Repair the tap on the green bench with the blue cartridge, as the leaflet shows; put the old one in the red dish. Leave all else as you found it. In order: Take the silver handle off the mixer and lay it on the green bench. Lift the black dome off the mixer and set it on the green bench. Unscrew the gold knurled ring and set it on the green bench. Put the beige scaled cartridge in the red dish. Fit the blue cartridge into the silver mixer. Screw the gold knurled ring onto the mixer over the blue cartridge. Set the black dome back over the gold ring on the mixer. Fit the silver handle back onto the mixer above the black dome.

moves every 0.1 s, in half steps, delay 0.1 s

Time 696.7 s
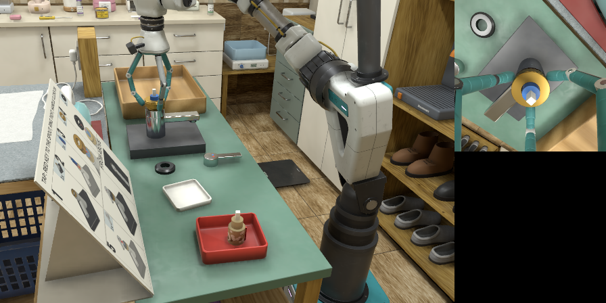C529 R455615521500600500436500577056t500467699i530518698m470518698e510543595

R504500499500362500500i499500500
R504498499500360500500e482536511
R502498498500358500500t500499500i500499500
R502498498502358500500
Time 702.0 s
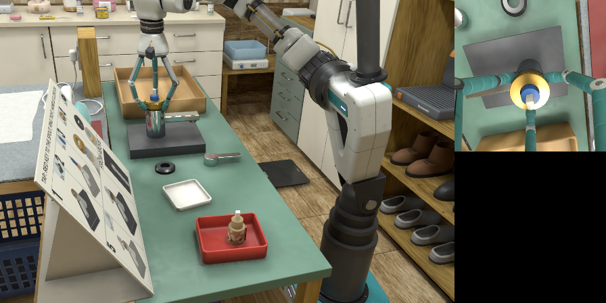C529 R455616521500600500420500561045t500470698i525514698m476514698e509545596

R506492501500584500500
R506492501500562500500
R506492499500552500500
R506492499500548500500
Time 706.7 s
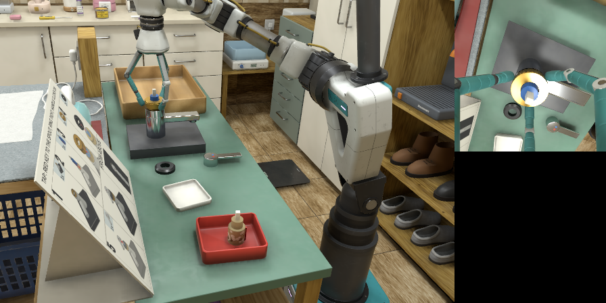C529 R455614521500600500594500533053t500466698i528516699m470516699e499566598

hold
hold
Ri500499499
hold
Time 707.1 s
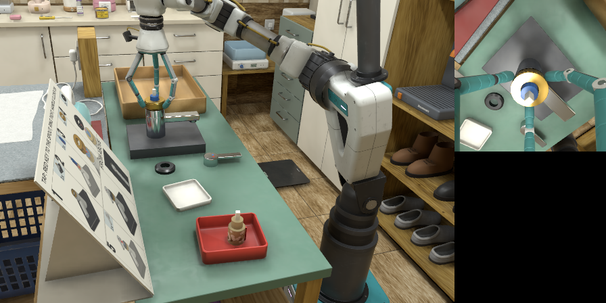C529 R455614521500600500585500553054t500466698i528515698m470516699e499566598

hold
Rt500503502i501501502m504499501
Rt500509502i502502502
Rt500499501i500501501m501501500
R504498499502510502500t500508497i486493497m513493496
R504498499502546500500t500518494i473485492m526484491
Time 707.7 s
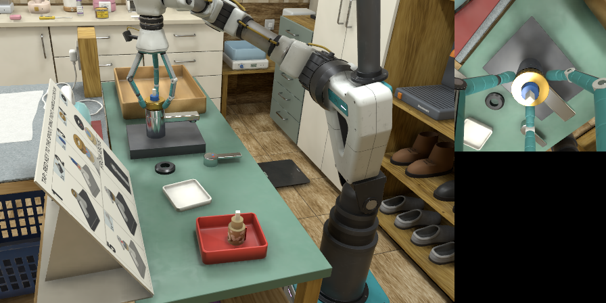C529 R455614521500600500585500553053t500467700i529516699m472516700e499566598

R502498498500590500500t500527491i467481487m534480487e506488501
R502496498500622500500
R502496498500636502500t500525492m532479487
R504496499500640502500m532478487e512476502
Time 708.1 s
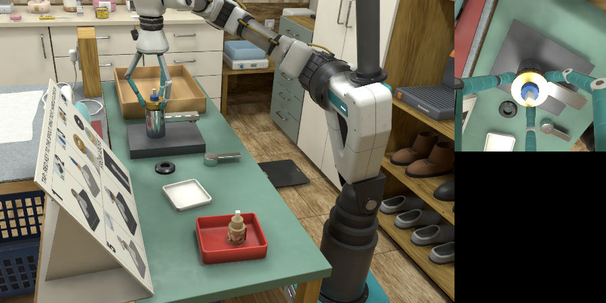C529 R455614521500600500600500504048t500470698i526515699m474516699e500563598

R504496499500640502500t500524493i468482488
R502496498500642500500
R502496498500642500500e512476500
R502496498500642500500
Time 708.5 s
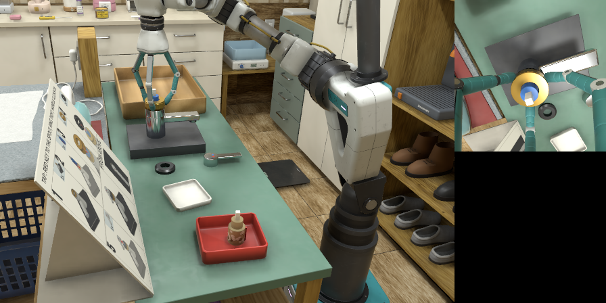C529 R455614521500600500571500429048t500470698i526515699m473516699e502559598

R502496498500642502500
R502496498500642502500e512478500
R502496498500642500500i468483488m532477487
R502496498500640500500e513470494
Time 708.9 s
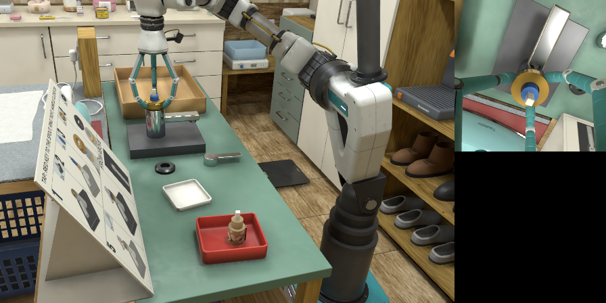C529 R455614521500600500495500400048t500470698i526515699m473516699e504554598

R502496498500640500500
R502496498500642500500
R502496500500642500500e513474494
R502496500500642500500
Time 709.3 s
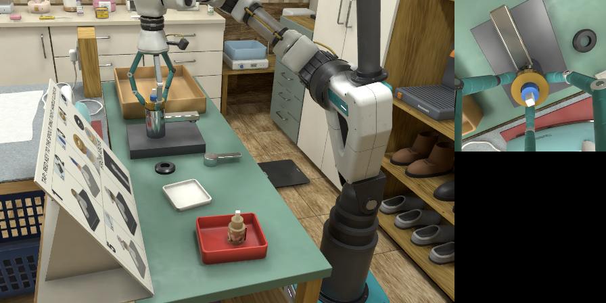C529 R455614521500600500423500436048t500470698i525515699m473515699e507550597

R502496500502642500500e516468491
R502496500500642500500
R504496501500642500500e517466487
R504496501500642500500
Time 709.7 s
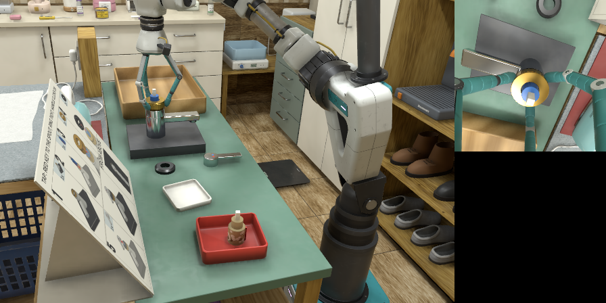C529 R455614521500600500401500514048t500469698i525515699m473515699e510544595

R504496501500642500500e505486493
R504496499500642500500m531476487
R504496499500634500500e495508503
R504496499500594500500
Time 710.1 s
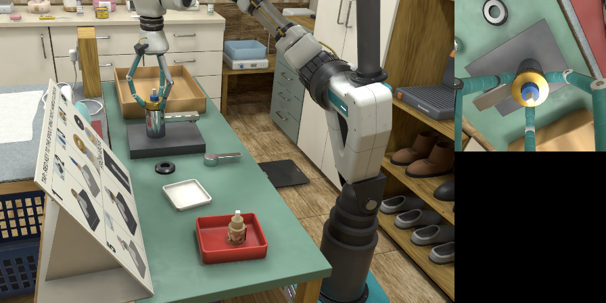C529 R455614521500600500444500583048t500469698i525515699m473515699e511541594

R504496499500550500500
hold
hold
hold
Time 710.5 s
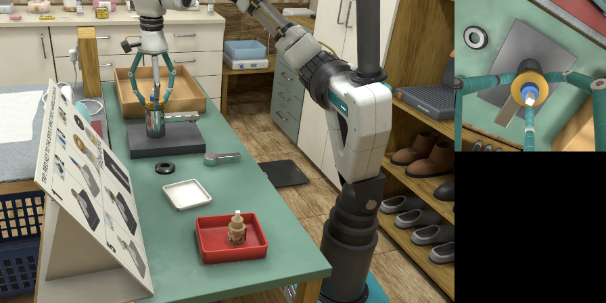C529 R455614521500600500473500596048t500469698i525515699m473514699e511542594

hold
Rt500513497i484491495m517488495
Rt500499500i500500501m500500501
Ri501500500m499500500
R504496499500490500500t500499500i501501500m499501500
R502496498500452500500t500499500i501501499m498501499
R503496496500410500500t500498500
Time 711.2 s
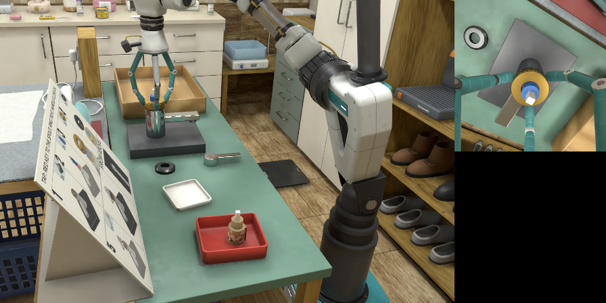C529 R455614521500600500470500595053t500467698i528517699m471516699e510542594

R503498496500378500500i501500500e482534511
R502498498500366500500t500499500m499500500
R502498498500360500500i502501500m499501500
R502496498500360500500t500499501i502501500m499501501e482536509
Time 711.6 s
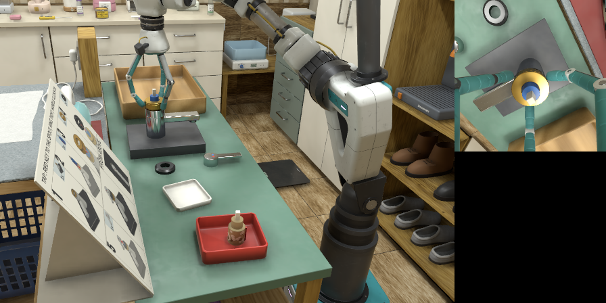C529 R455614521499600500416500554056t500465698i529517699m469516699e507548596

R502498498500358500500i502501500
R502498498502358500500t500499501m499501501e485530505
R502498498502358500500
R502498498502360500500
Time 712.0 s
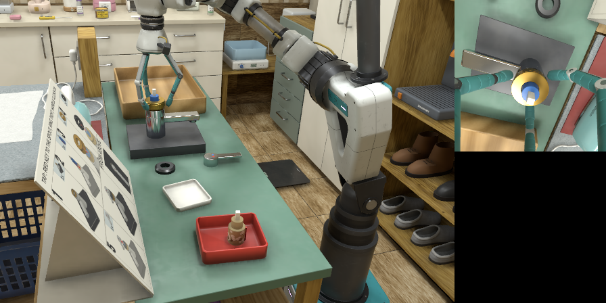C529 R455614521499600500403499474060t500464699i531518699m468518700e505553597

R502498498500360498500e485530503
R502498498500358498500
R503496496500358500500
R502498498502358500500e487528502
